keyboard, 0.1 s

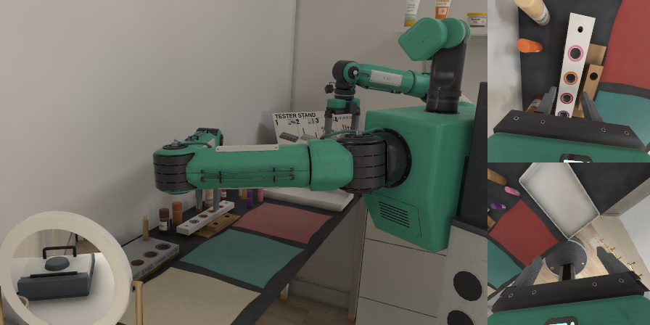R 336 301 1519, 0 100 0, 83 0 56, 110. L -97 505 1355, 0 100 0, 88 0 -47, 50. Base. Camera 567, 1 26 97, 100 -3 0

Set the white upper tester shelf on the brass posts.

L> f5 w1 x2
